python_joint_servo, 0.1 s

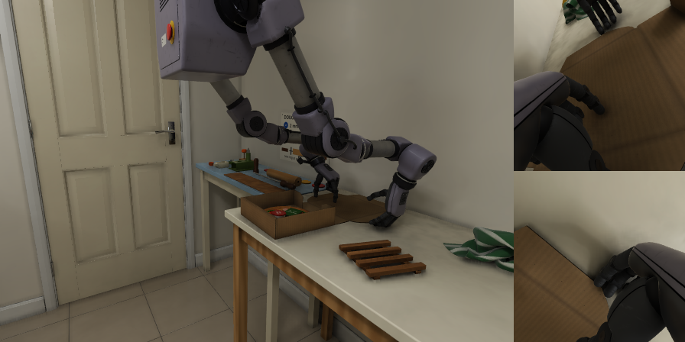R joints 29 -1 58 23 -91 86, 533 -148 48, -10 87 -48, 0 -48 -88, 62, tips 15 9 124, 24 88 125, 5 84 126, -14 85 122, -36 85 110. L joints 30 -6 53 31 -72 -78, 557 104 16, 0 -1 -100, -28 96 -1, 54, tips 17 2 124, 24 -91 126, 5 -43 69, -11 -40 61, -27 -38 56. Torso joints 571. Base. Camera -250 -736 370, 48 85 -22, 87 -49 2
right.servo_j([0.498, -0.024, 1.018, 0.397, -1.596, 1.496])
right.gripper.move(0.062)
right.move_thumb(0.015, 0.009, 0.124)
right.move_index(0.024, 0.088, 0.125)
right.move_middle(0.005, 0.084, 0.126)
right.move_ring(-0.014, 0.085, 0.122)
right.move_little(-0.036, 0.085, 0.110)
left.servo_j([0.531, -0.111, 0.917, 0.549, -1.265, -1.361])
left.gripper.move(0.054)
left.move_thumb(0.017, 0.002, 0.124)
left.move_index(0.024, -0.091, 0.126)
left.move_middle(0.005, -0.043, 0.069)
left.move_ring(-0.011, -0.040, 0.061)
left.move_little(-0.027, -0.038, 0.056)
torso.move(0.571)
base.move(0.000, 0.000, 0.000)

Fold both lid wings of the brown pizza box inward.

right.servo_j([0.522, 0.038, 0.958, 0.595, -1.594, 1.435])
right.gripper.move(0.059)
right.move_index(0.023, 0.082, 0.125)
right.move_middle(0.005, 0.085, 0.126)
right.move_ring(-0.014, 0.084, 0.122)
left.servo_j([0.527, -0.103, 0.899, 0.571, -1.249, -1.387])
left.gripper.move(0.039)
left.move_thumb(0.015, -0.002, 0.124)
left.move_index(0.024, -0.090, 0.126)
left.move_middle(0.005, -0.043, 0.068)
left.move_ring(-0.011, -0.041, 0.060)
left.move_little(-0.027, -0.039, 0.054)
